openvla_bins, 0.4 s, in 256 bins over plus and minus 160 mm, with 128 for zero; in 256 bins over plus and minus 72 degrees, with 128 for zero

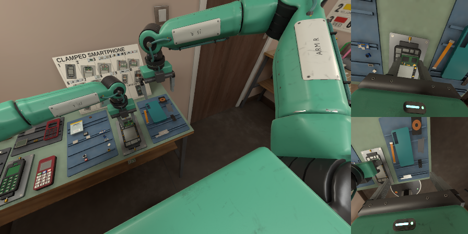R -70 -107 565, 1 66 75, 90 -33 27, 110. L -238 24 656, 0 66 75, 90 -32 29, 47. Base. Camera 549, 0 -66 -75

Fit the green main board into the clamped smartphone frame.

128 128 128 128 128 128 255 127 133 133 128 128 128 97 128 128 128
